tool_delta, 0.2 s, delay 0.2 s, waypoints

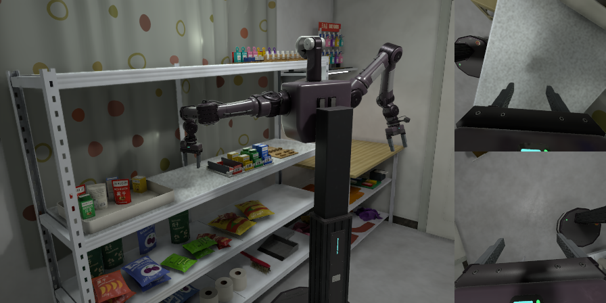R 946 509 1851, 18 95 -23, -84 3 -53, 110. L -212 521 1730, -3 100 7, -90 -6 43, 67. Base. Camera 633, -1 26 97, 100 5 0

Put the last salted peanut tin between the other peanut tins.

R499506496499500500500 L504505504501500500500 B505577499
